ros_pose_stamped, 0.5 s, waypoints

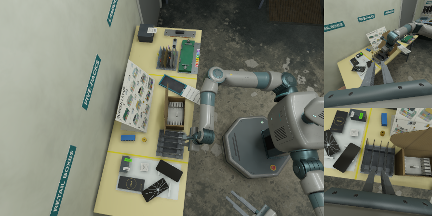R 682 41 109, 39 -8 -92, -21 -98 0, 22. L 511 338 368, 56 -66 -50, -76 -65 0, 22. Base. Camera 734 263 1360, 5 -34 -94, -100 6 -7
right_pose: {position: {x: 0.6822, y: 0.0409, z: 0.1085}, orientation: {x: 0.973, y: -0.101, z: 0.205, w: 0.022}}
right_gripper: {position: 0.0221}
left_pose: {position: {x: 0.5110, y: 0.3383, z: 0.3676}, orientation: {x: 0.785, y: -0.365, z: 0.456, w: 0.209}}
left_gripper: {position: 0.0219}
base: {forward: 0.0000, left: 0.0000, turn_left: 0.000}

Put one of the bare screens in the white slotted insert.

right_pose: {position: {x: 0.6925, y: 0.0415, z: 0.0798}, orientation: {x: 0.973, y: -0.105, z: 0.205, w: 0.022}}
left_pose: {position: {x: 0.5111, y: 0.3380, z: 0.3676}, orientation: {x: 0.785, y: -0.365, z: 0.456, w: 0.209}}
